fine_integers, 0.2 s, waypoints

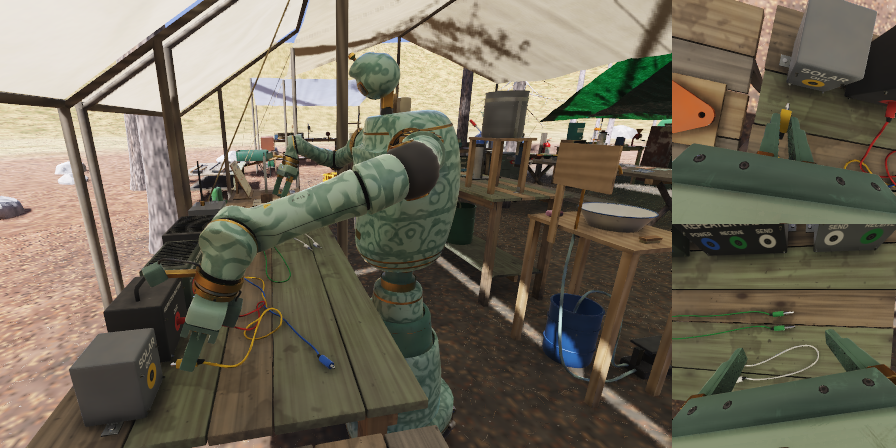R 397 -324 182, 37 11 -92, 24 -97 -2, 110. L 567 547 103, 40 -1 -92, -1 -100 1, 13. Base. Camera 428 1017 447, -19 -94 -29, -98 20 -1
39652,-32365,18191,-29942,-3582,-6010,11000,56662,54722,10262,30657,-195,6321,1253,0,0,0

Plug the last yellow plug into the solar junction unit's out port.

39600,-32401,18195,-29943,-3583,-6015,11000,56810,55299,9378,30726,17,6364,0,1,-4,-1
